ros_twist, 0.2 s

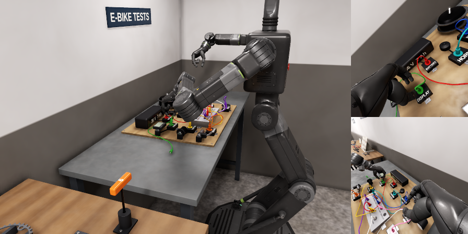R 429 -400 1113, -29 50 -82, 86 50 0, 12, tips 15 28 124, 15 66 125, 6 43 74, -10 40 66, -21 39 59. L 461 22 922, 0 -2 -100, -99 13 0, 25, tips 15 -27 124, 24 -67 125, 6 -67 126, -10 -40 67, -22 -39 60. Base. Camera -79 1299 1421, 35 -87 -35, -93 -37 -2

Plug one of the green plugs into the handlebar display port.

right_twist: {linear: {x: 0.000, y: 0.000, z: 0.000}, angular: {x: 0.00, y: 0.00, z: 0.00}}
right_gripper: {position: 0.012}
right_thumb: {thumb_x: 0.000, thumb_y: 0.000, thumb_z: 0.000}
right_index: {index_x: 0.000, index_y: 0.000, index_z: 0.000}
right_middle: {middle_x: 0.000, middle_y: 0.000, middle_z: 0.000}
right_ring: {ring_x: 0.000, ring_y: 0.000, ring_z: 0.000}
right_little: {little_x: 0.000, little_y: 0.000, little_z: 0.000}
left_twist: {linear: {x: -0.005, y: 0.002, z: -0.053}, angular: {x: 0.06, y: -0.01, z: 0.28}}
left_gripper: {position: 0.026}
left_thumb: {thumb_x: 0.000, thumb_y: 0.000, thumb_z: 0.000}
left_index: {index_x: 0.000, index_y: 0.000, index_z: 0.000}
left_middle: {middle_x: 0.000, middle_y: 0.000, middle_z: 0.000}
left_ring: {ring_x: 0.000, ring_y: 0.000, ring_z: 0.000}
left_little: {little_x: 0.000, little_y: 0.000, little_z: 0.000}
cmd_vel: {linear: {x: 0.000, y: 0.000}, angular: {z: 0.00}}
